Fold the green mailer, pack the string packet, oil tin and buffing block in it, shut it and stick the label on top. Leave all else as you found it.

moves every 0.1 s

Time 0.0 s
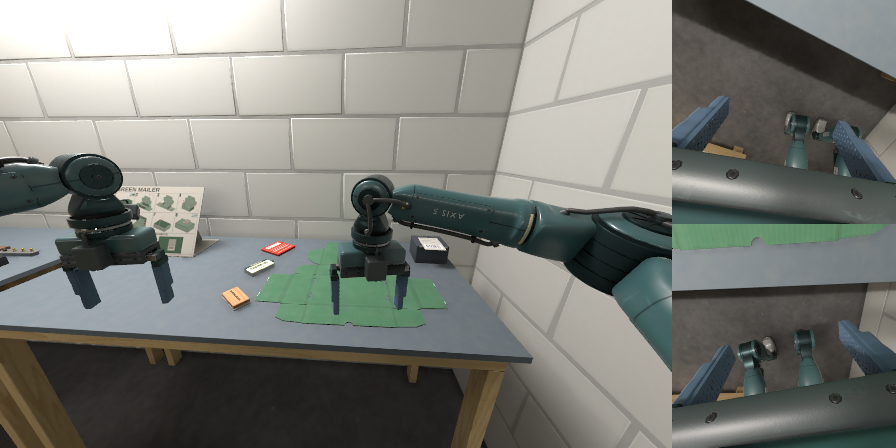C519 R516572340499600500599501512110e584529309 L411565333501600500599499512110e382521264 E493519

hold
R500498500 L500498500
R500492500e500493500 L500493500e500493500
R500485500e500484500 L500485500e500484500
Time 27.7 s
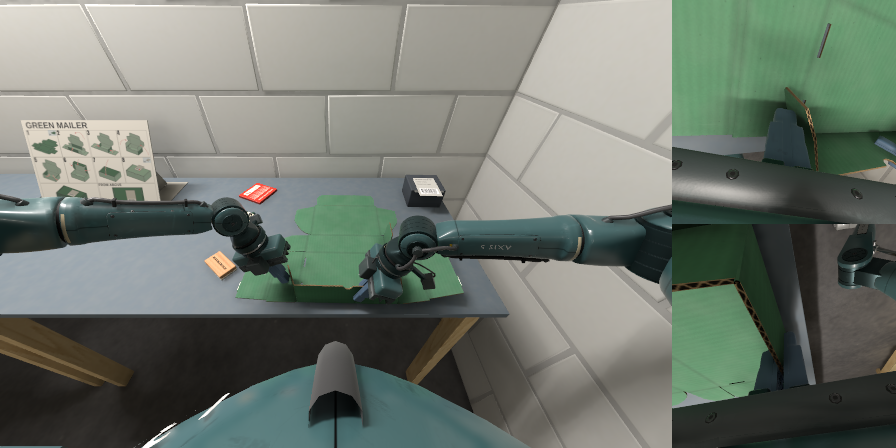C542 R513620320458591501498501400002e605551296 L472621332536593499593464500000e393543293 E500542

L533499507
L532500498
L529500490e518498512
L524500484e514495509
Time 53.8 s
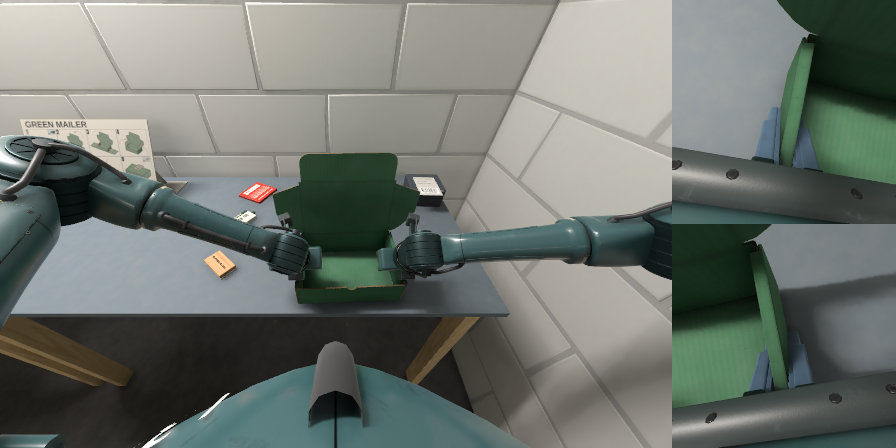C542 R538623347497584554600500505009e606548295 L478622344496583555600500506009e416536307 E500542

L501500500499500500508
hold
L501502500
L501506500
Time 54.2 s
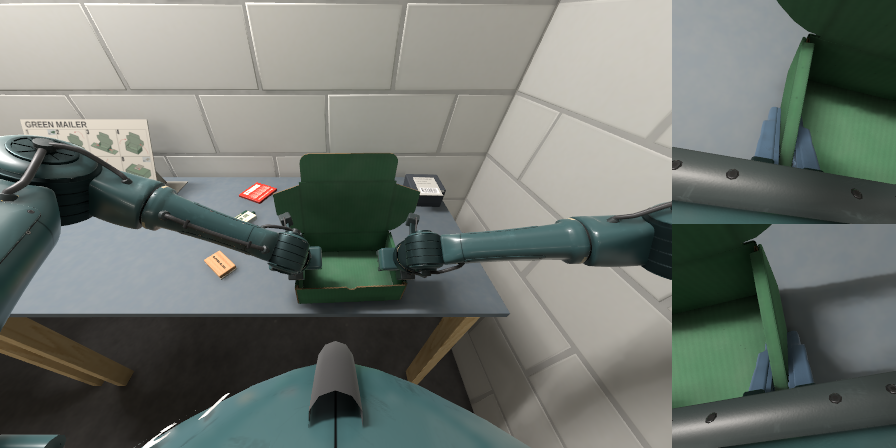C542 R538623347497585553600500505009e606548295 L478622344496584555600500506009e417536307 E500542

L501511500
L501514500
L500517500
L500518500
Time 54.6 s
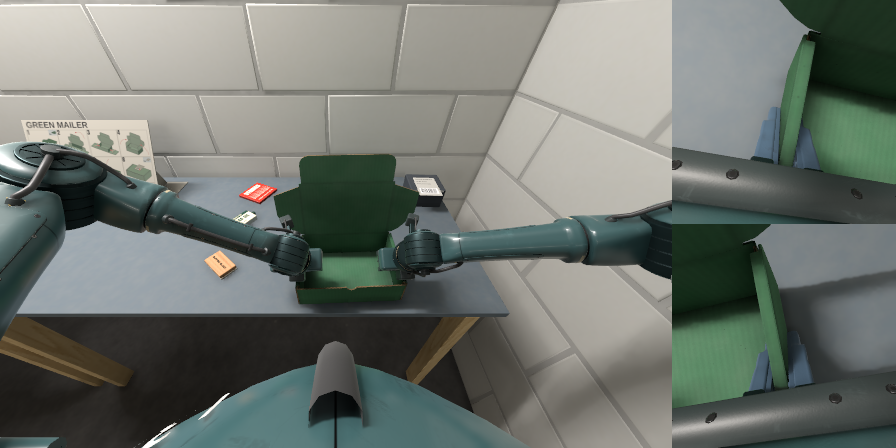C542 R539623347498585552600500504009e606548296 L479624345497584554600500506010e417538307 E500542

L499520500501499501508
L499520500
hold
hold
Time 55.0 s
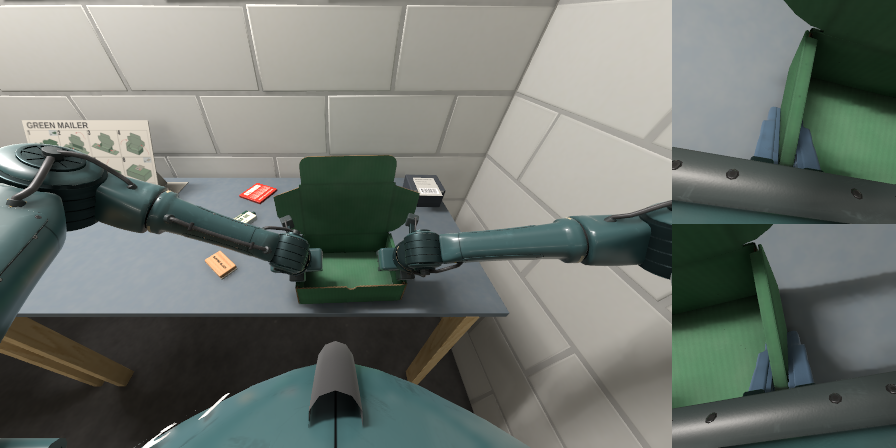C542 R539623347498585552600500504009e606548296 L479625345498585552600499506010e416538308 E500542

hold
hold
R498504505503498499525 L499518501503499503524
R499509507503497497500 L499517501503499505500
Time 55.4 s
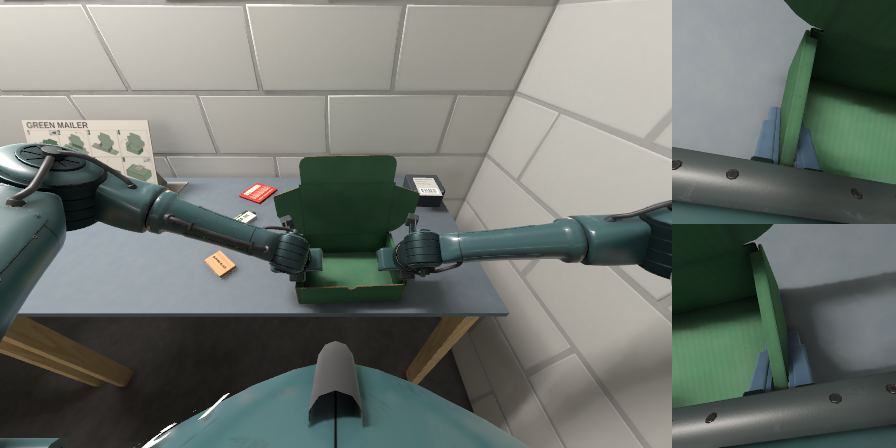C542 R539623347499585552600499504009e605548297 L479625345497586552600500506013e417538308 E500542

R500514507504497495500e489503507 L498518501503499507500
R502518506503499493500e488505508 L498518501503499508500
R502519505502500494500 L499518501503499507500
L500517501503499505500
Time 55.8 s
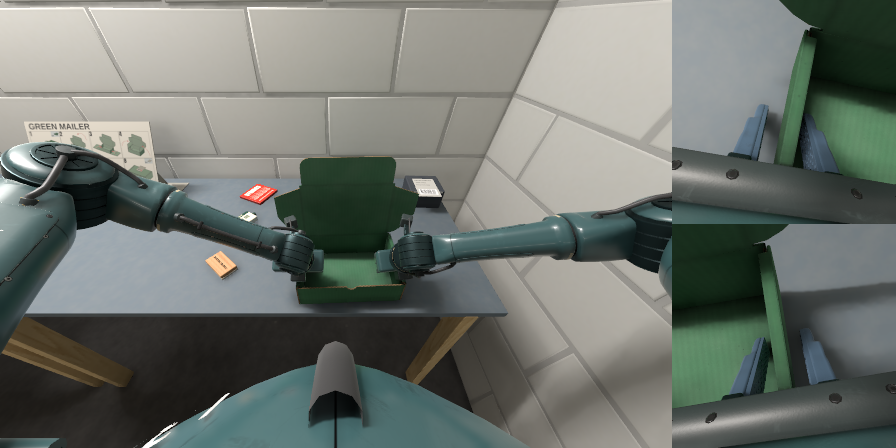C542 R539624348502584554599492508034e603548299 L478626346492585551600506505034e420538310 E500542

R500512505502501499500 L501511501504499502500
R500505505502502502500 L502504501504498500500
R499497506502502505500 L503497501504498497500e497499499
R499488506502502507500 L503488501503498494500
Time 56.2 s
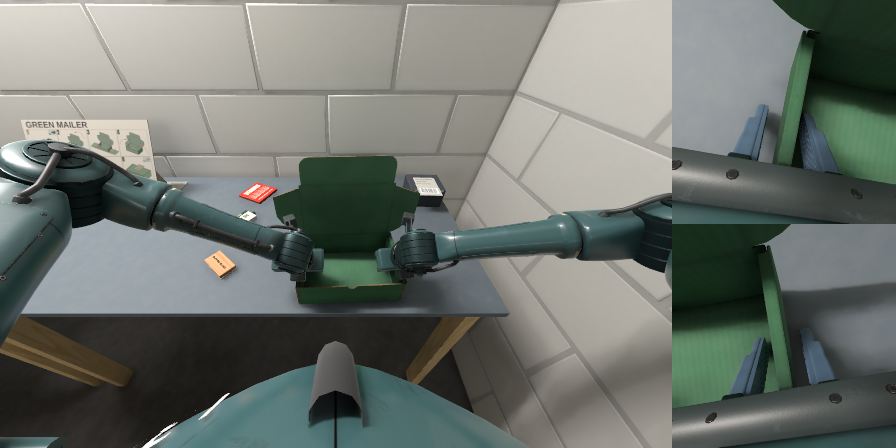C542 R539623347501585553600494508034e604547297 L478625344493586551600505505034e418537308 E500542

R499476503497501505500 L501476501498499496500e489482495
R500465500491501501500 L499465499491499498500e493473495
R501462497485501498500 L499463496486499499500e494472494
R501463494482500498500 L500464493483499499500e493476493
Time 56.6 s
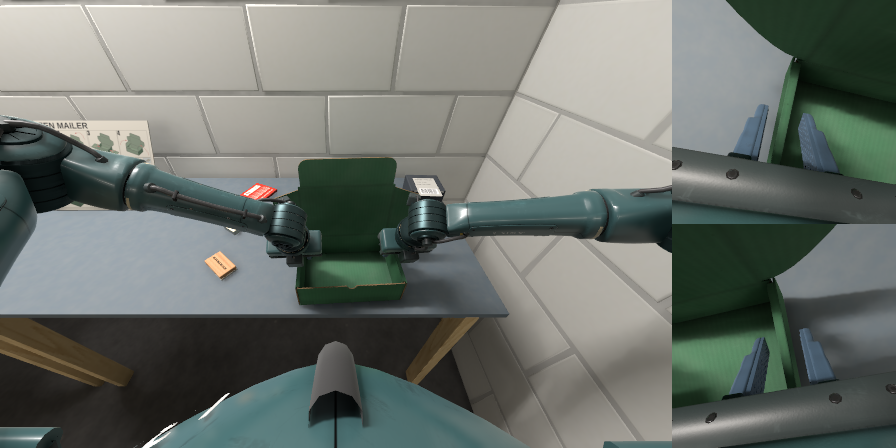C542 R538611347498591542600500506034e606539296 L479612343497591541600500507034e414529305 E500542

R501468492482500499500 L501468491482500499500e495482494
R501474492485500499500 L501474492484500499500
R500486495490500499500 L501486495490500499500
hold
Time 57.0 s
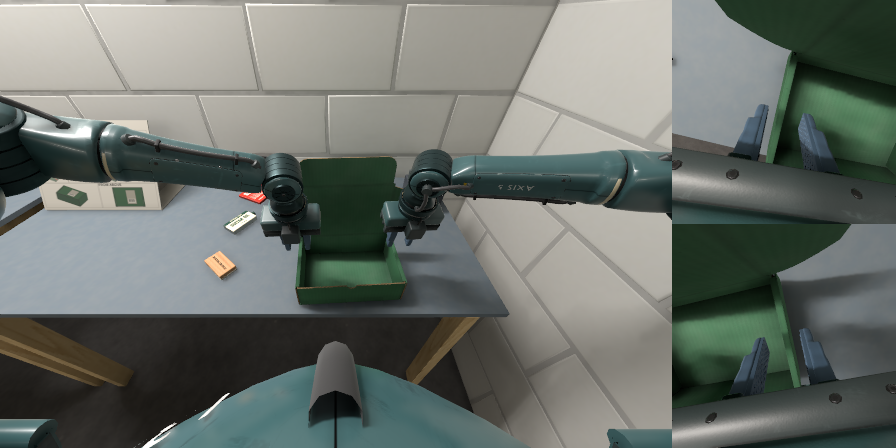C542 R538599344498598521600500507034e604532297 L479601340499598521600500507034e412523303 E500542

hold
hold
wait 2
R501501499 L500502499
hold
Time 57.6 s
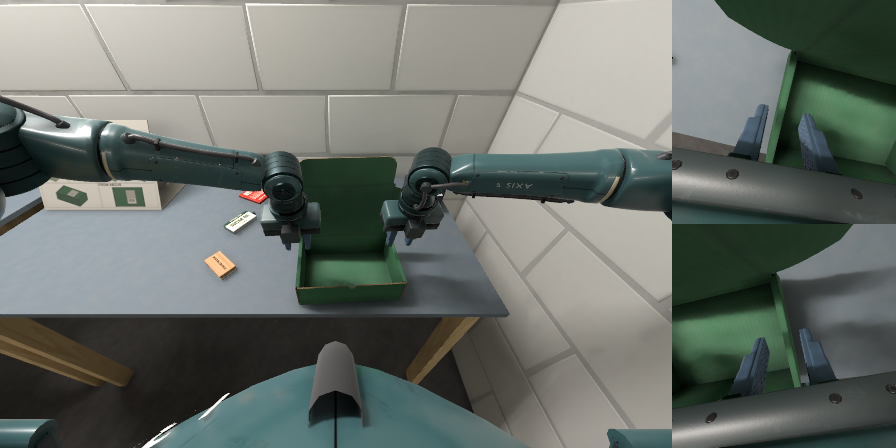C542 R538599344499598521600500507034e604532297 L479601340499598521600500507034e412523303 E500542

hold
hold
R486490497499506500500 L485497492501501500500
R471480493499511500500 L468494484502502500500
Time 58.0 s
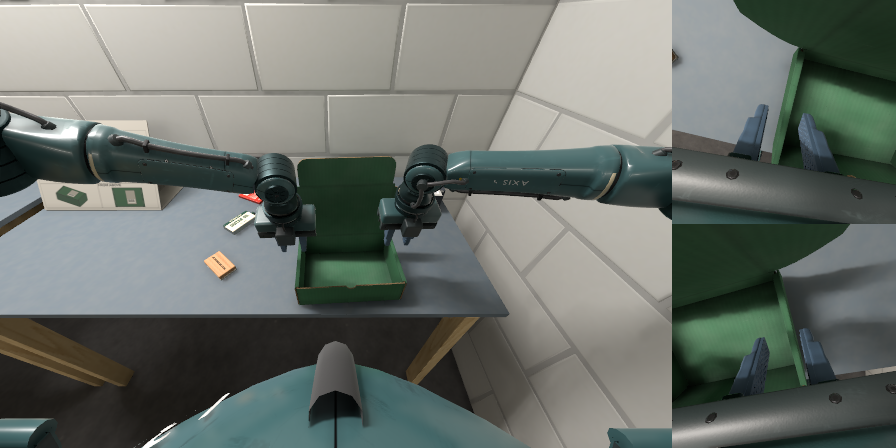C542 R534597343499598520600500501034e602531298 L475600338499598522600500506034e410523302 E500542

R455479490499512500500 L455494480503502500500
R446487488498511500500 L449495482503502500500e454497466
R441493487498510500500 L447498488503503500500e454500461
R440495486499509500500 L446501494504503500500
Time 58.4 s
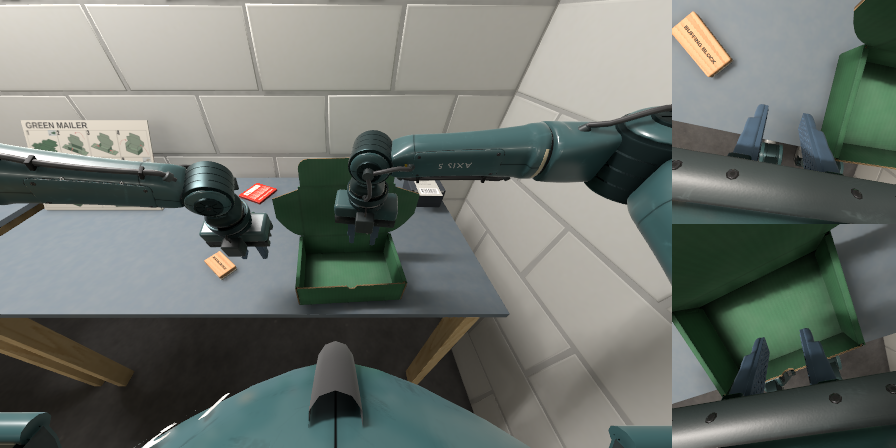C542 R512591338503598517599500485034e585528306 L453599332500596527600499502034e391522288 E500542

R439496486499509500500 L447506505505503501500
R442496487499509500500 L450510516505504501500
R452496489499507501500 L458515530505504500500
R466497492500505501500 L469517540505504500500e497509498
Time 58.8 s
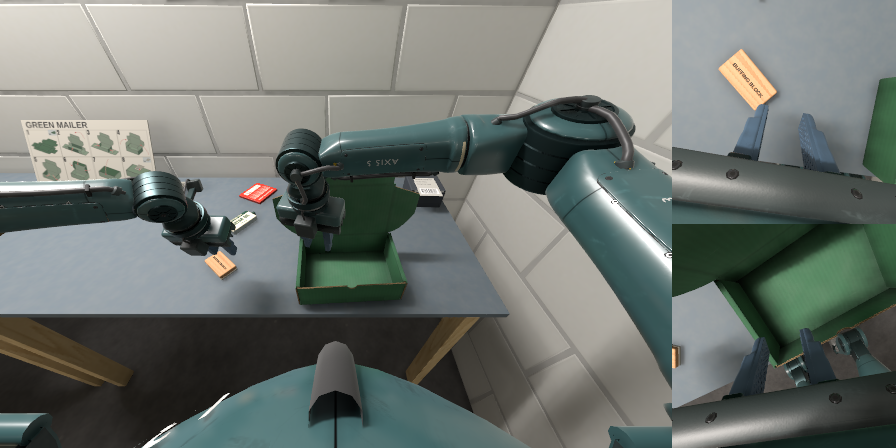C542 R490589332504599515597500474034e562527311 L434603340502594534600500497034e378529275 E500542

R483498496500503501500 L483517548505503500500e509505515
L494517552505503500500e517506526
L505516554505503500500e523505531
R501501500500500500500e500496499 L513513554505503500500
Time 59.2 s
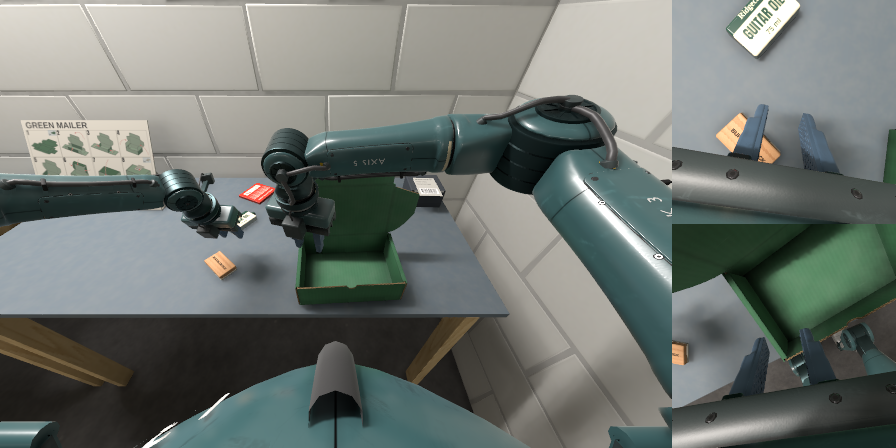C542 R487589332504599515596500472034e558527311 L431610362503591540600500492034e384531283 E500542

R500500500e499495499 L521510552504503500500
Re499498500 L526508549504502499500
L525506540503502499500
L520503528502501500500
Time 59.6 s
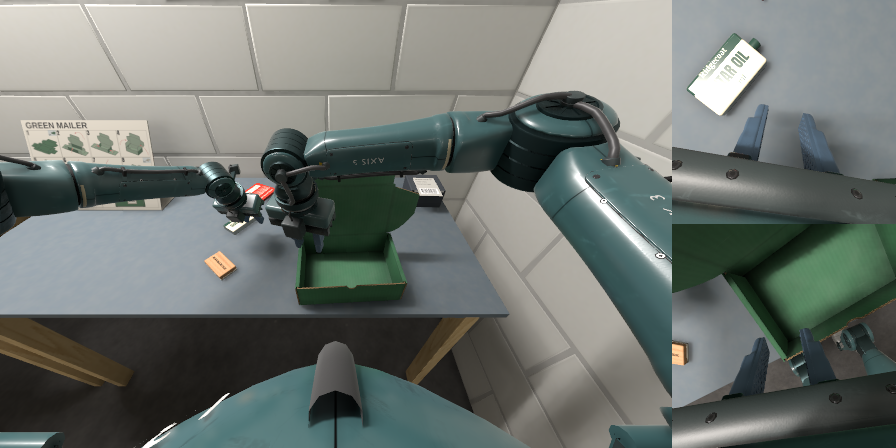C542 R487589332504599515596500472034e558526311 L440614380505590544599500488034e398535297 E500542

L512501515
L505500505
hold
hold
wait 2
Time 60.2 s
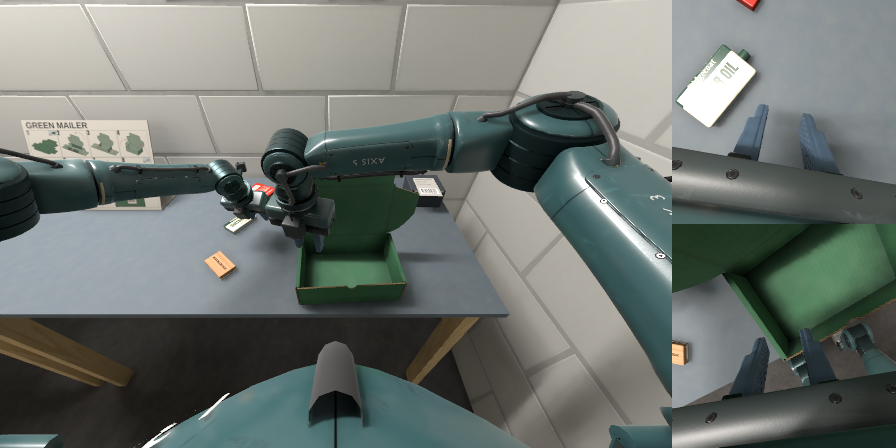C542 R487589332504599515596500472034e558526311 L442614383505589545599500488034e402536299 E500542

R500500501 L500499500
hold
hold
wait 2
B500503499
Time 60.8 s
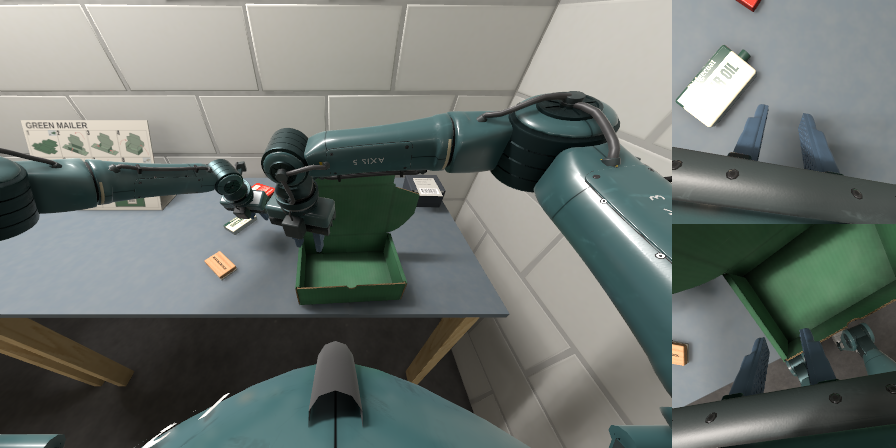C542 R487589332504599515596500472034e558526311 L442614383505589545599500489034e402536299 E500542

B501507497
R500499500 B501510495
B502513493
B503516492
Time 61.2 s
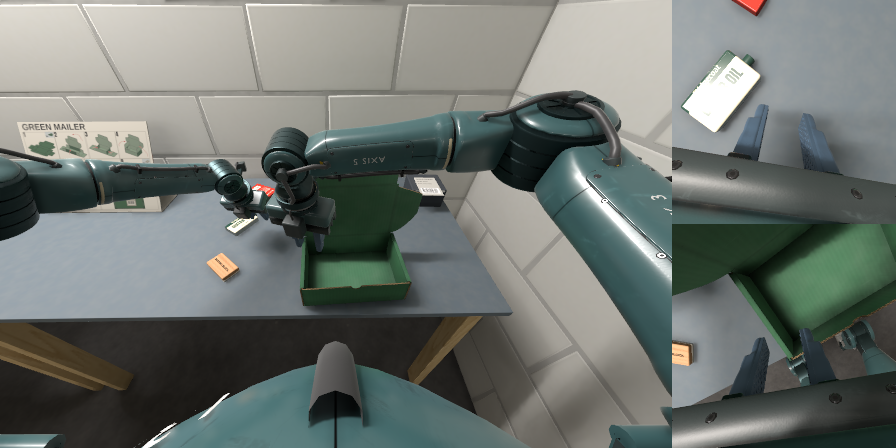C542 R487589332504599515596500472034e558526311 L442614383505589545599500489034e402536299 E500542

B504520491
B504523489
B504525487
B505528486
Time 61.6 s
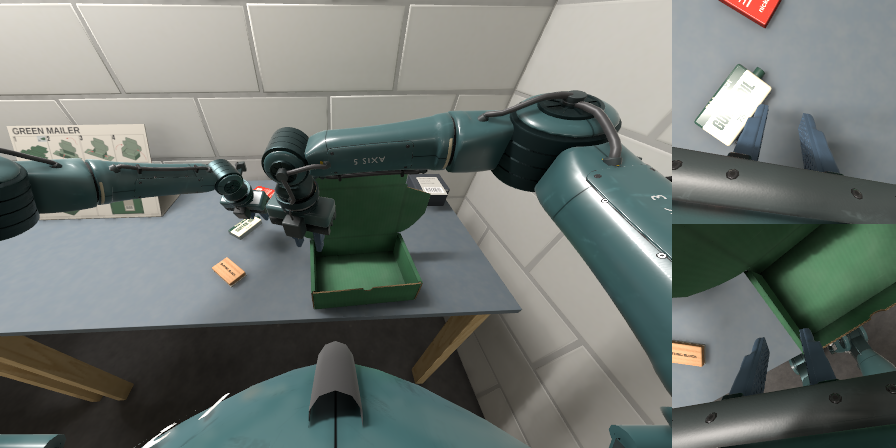C542 R487589332504599515596500472034e558526311 L442614383505589545599500489034e402536299 E500542

B506530486
R499501500 B506532485
B506534483
B506536482
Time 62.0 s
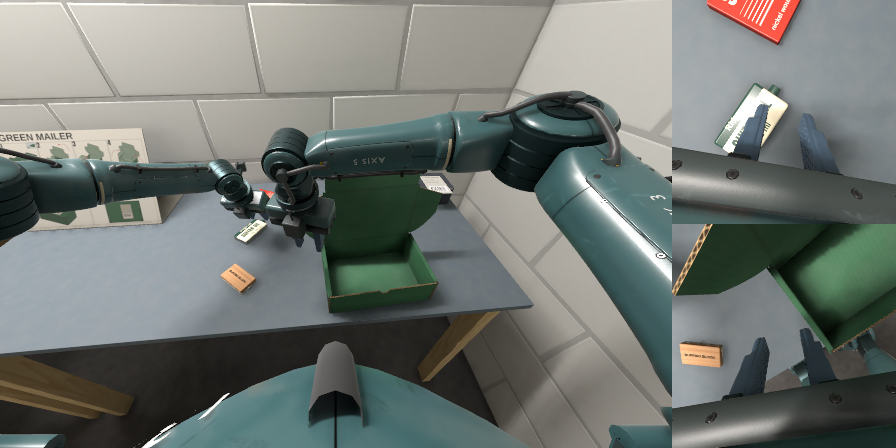C542 R487589332504599515596500472034e559526311 L442614383505589545599500489034e403536299 E500542

B507537482
B507538481
B507539481
B507540481
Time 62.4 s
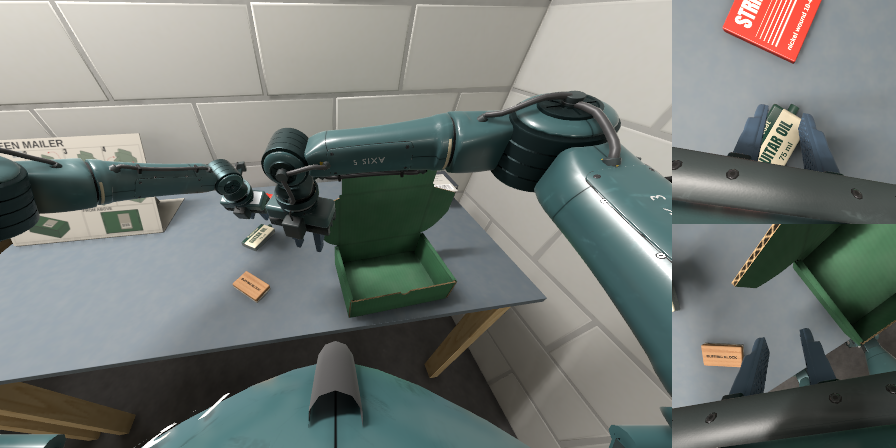C542 R487589332504599515596500472034e559526311 L442614383505589545599500489034e403536298 E500542

B508540480
B508540480
B507540481
B507539481
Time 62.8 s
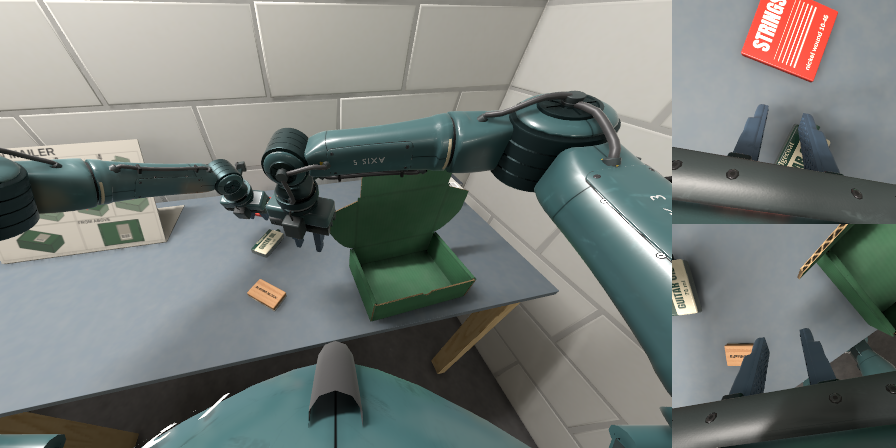C542 R487589332504599515596500472034e559526311 L442614383505589545599500489034e403536298 E500542

B507538481
B507536482
B506535483
B506534484
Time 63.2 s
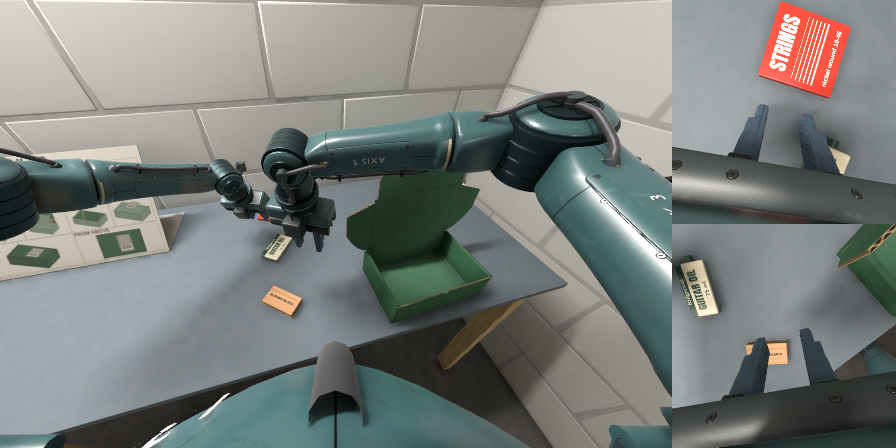C542 R487589332504599515596500472034e559526311 L442614383505589545599500489034e403536299 E500542

B506532484
B506529485
B505526487
B504524489
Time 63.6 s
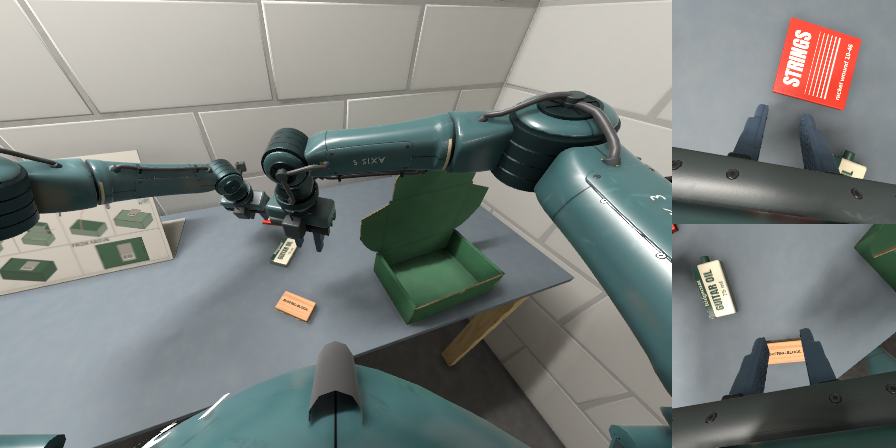C542 R487589332504599515596500472034e559526311 L442614383505589545599500489034e402536299 E500542

B503522490
B503519491
B503515492
B502512494
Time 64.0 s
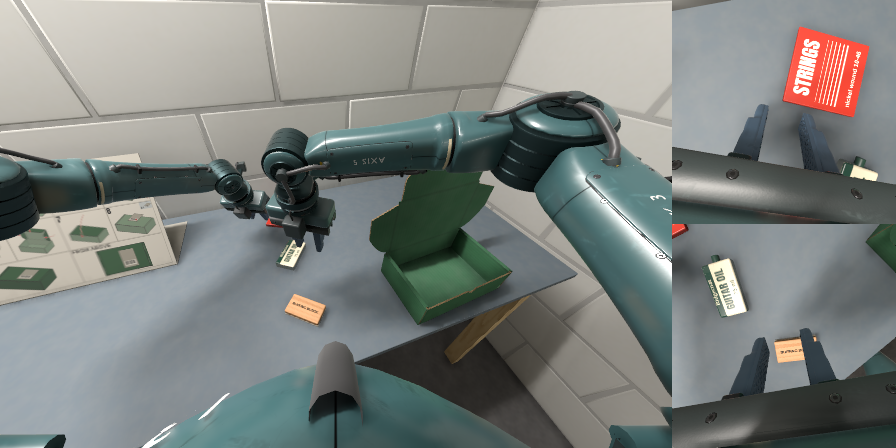C542 R487589332504599515596500472034e558526311 L442614383505589545599500489034e402536299 E500542

B502508496
B501505498
hold
hold
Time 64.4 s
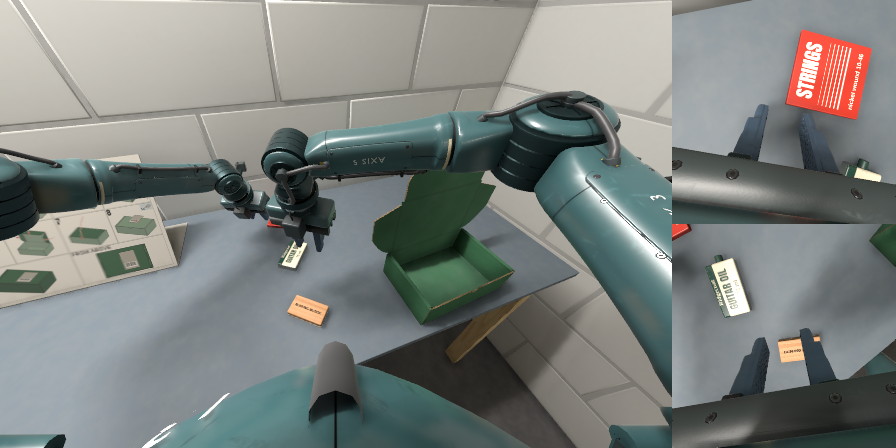C542 R487589332504599515596500472034e558526311 L442614383505589545599500489034e402536299 E500542

L502500502500500500540
L511500511500500500540
L522501522500500500540
L530501530500501500540
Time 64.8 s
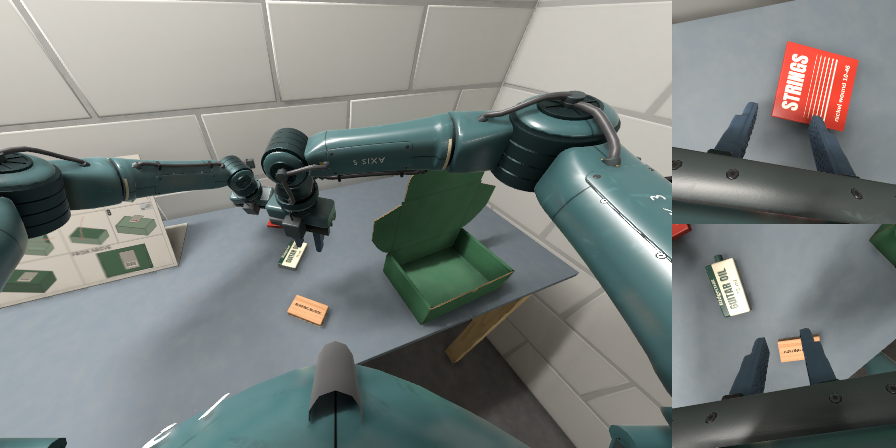C542 R487589332504599515596500472034e558526311 L448614389505589545599500488059e407538303 E500542

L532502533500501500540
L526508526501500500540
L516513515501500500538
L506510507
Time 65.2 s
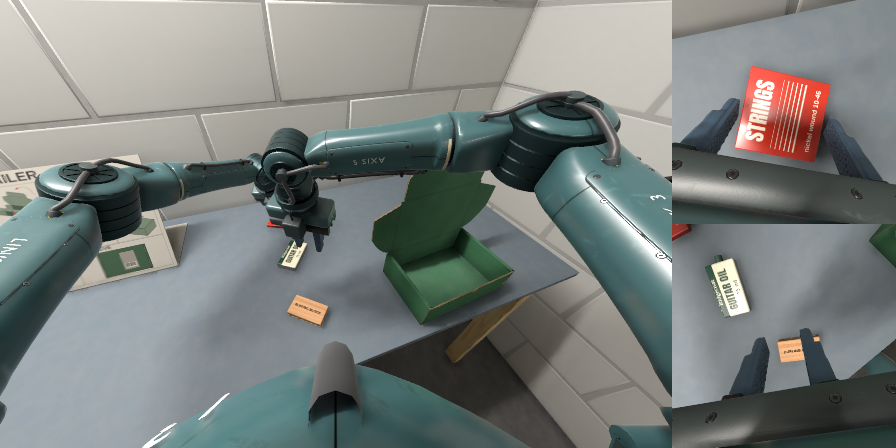C542 R487589332504599515596500472034e558526311 L458618398506589545599500488095e423545309 E500542

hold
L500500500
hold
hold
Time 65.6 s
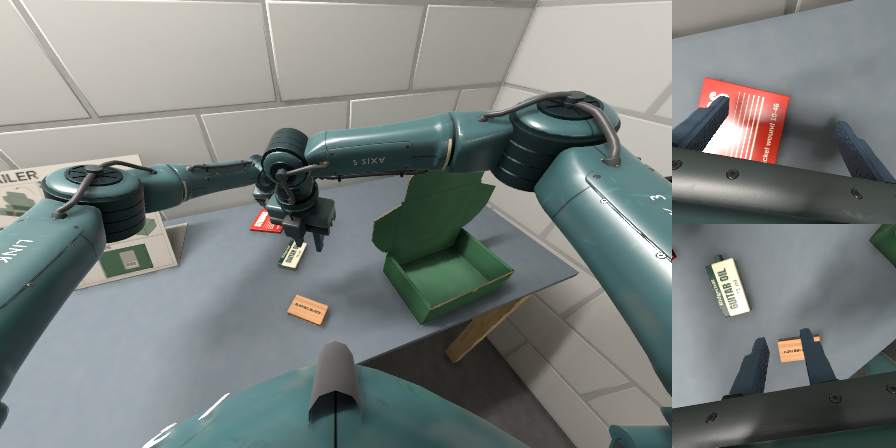C542 R487589332504599515596500472034e558526311 L458618398506589545599500488110e423545309 E500542

hold
hold
L494504497
L488509494500499500500
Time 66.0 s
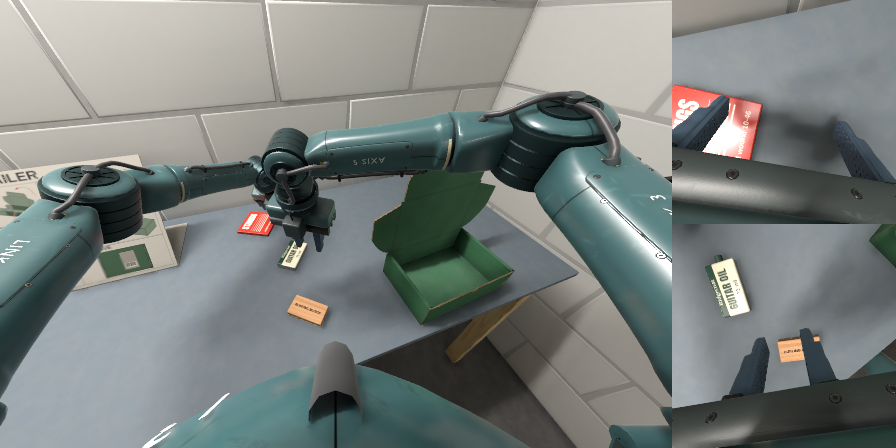C542 R487589332504599515596500472034e558526311 L456619398505589545599500488110e422545309 E500542

L486514492500498500500
L490516494e494503498
L494517496
L498513499
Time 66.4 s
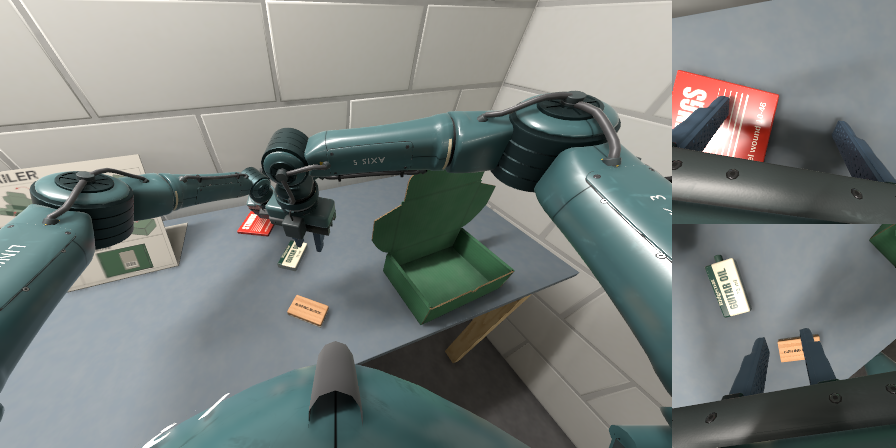C542 R487589332504599515596500472034e558526311 L453625396505589545599500489110e419547308 E500542

L500508500
hold
hold
hold
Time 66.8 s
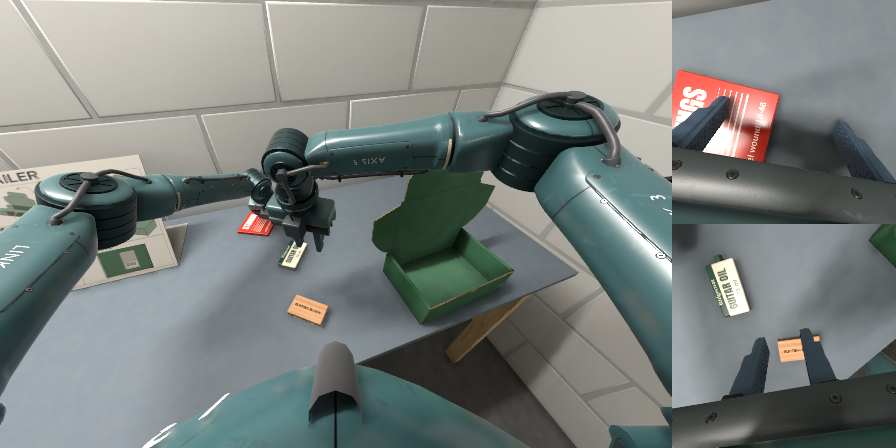C542 R487589332504599515596500472034e558526311 L452626396503589546599502490110e420547308 E500542

L500498499
L500489499
L500481500
L500479500
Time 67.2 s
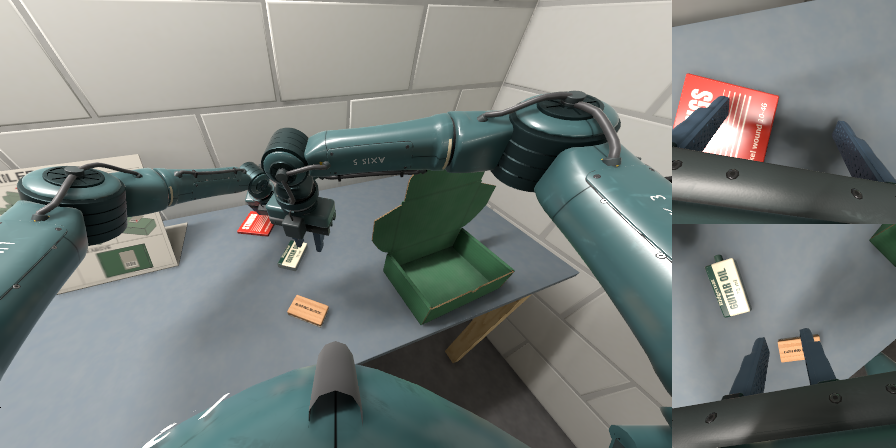C542 R487589332504599515596500472034e558526311 L453620395504589545599500489110e418545308 E500542

L500487500
hold
hold
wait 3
L500500501
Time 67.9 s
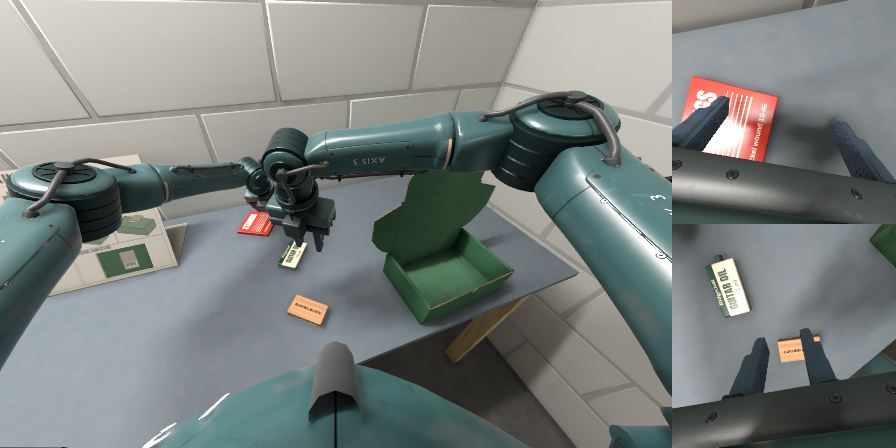C542 R487589332504599515596500472034e558526311 L452618395505589545599500489110e417544307 E500542

hold
hold
hold
L491502497
L482505493
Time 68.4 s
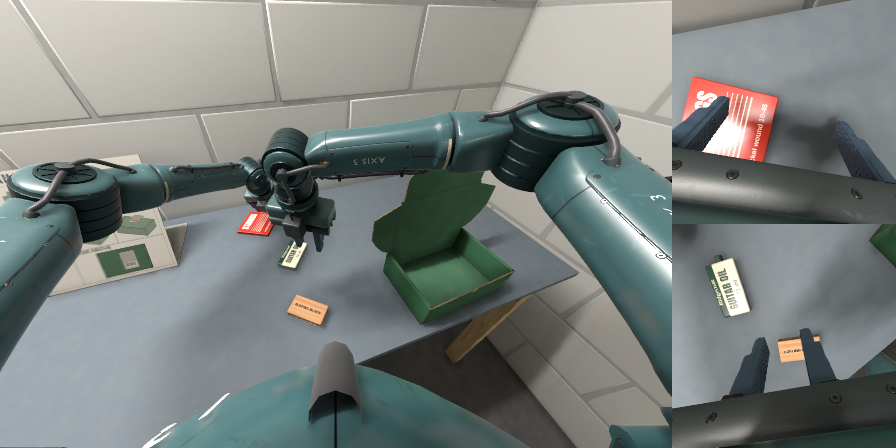C542 R487589332504599515596500472034e558526311 L451619395505589545599500489110e416544307 E500542

L474506490500501500500e479498492
L473507489e479496491
L474509491500501500500
L478512492500501500500
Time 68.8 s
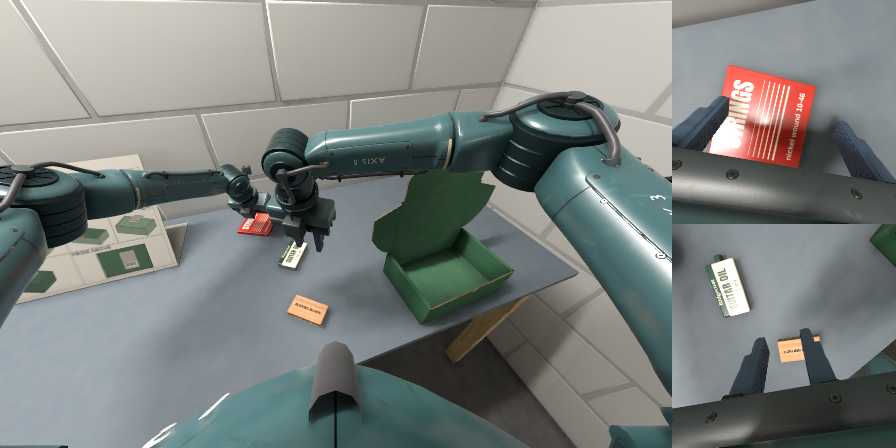C542 R487589332504599515596500472034e558526311 L440621391505589545599500488110e408543303 E500542

L487515495
L496515499
L501510500
hold
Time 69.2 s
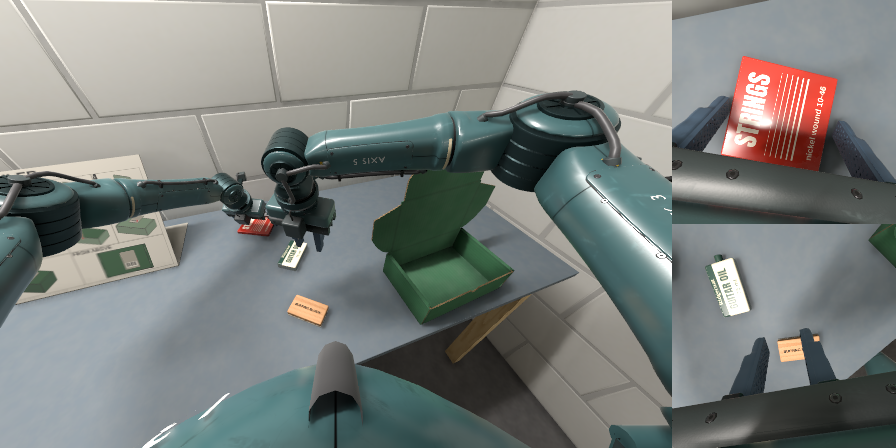C542 R487589332504599515596500472034e558526311 L437625391504589546599501488110e406545303 E500542

hold
hold
hold
hold
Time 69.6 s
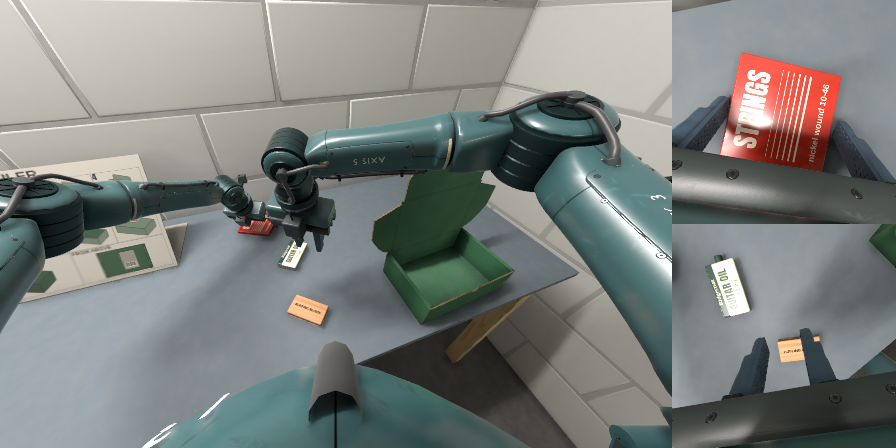C542 R487589332504599515596500472034e558526311 L437627390505589545599501488110e406546302 E500542

R500500500500500500540 L499500500500500499496
R500500500500500500540
R500500500500500500540 L500499500500500500496
R500500500500500500534
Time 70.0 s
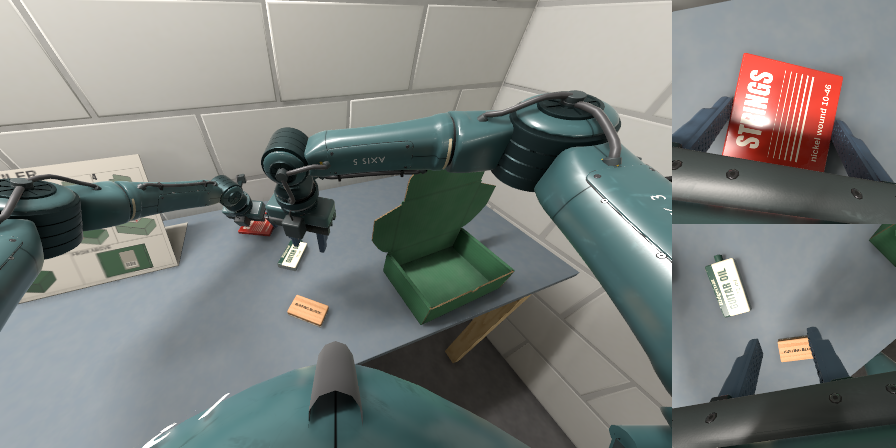C542 R487589332504599515596500472048e558526311 L437627390506589545599500488105e406546302 E500542

L501500501500501500496
L500500500
L500500500500500500500
L500500500500499500496
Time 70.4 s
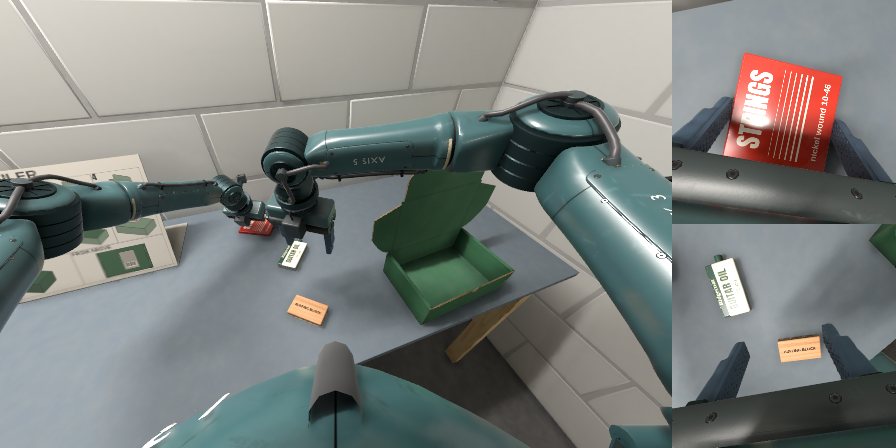C542 R487589332504599515596500472077e558526311 L437627390506589545599500487104e406546302 E500542

R495501507 L500492500
R487503519 L500478500
R479513530 L499468499496500501500
R475528535 L499468496488499502500
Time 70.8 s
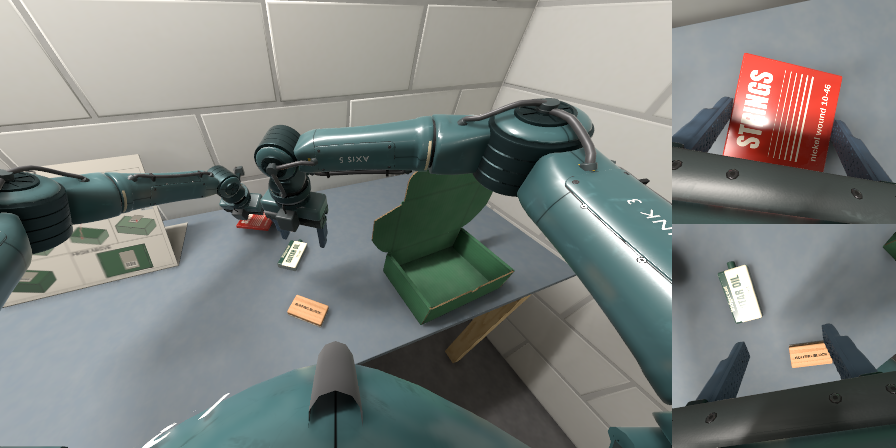C542 R482591339504599515596500472077e551529311 L437619390505590544599500488103e405542302 E500542

R475540537 L497471491480497503500
R476546535 L496474483474496503500
R480543529 L496478480474496502500
R486536519 L497483483479497501500
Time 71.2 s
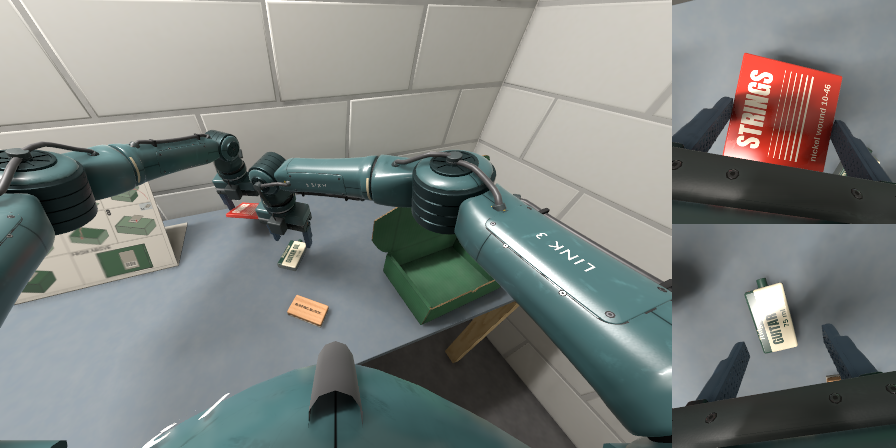C542 R472609353505599514596500472077e534542308 L435608384501599512600500492103e414539306 E500542

R492524510 L498490489487498501500
R497511504 L499496495494499501500
R500502501501500500500
R500500500
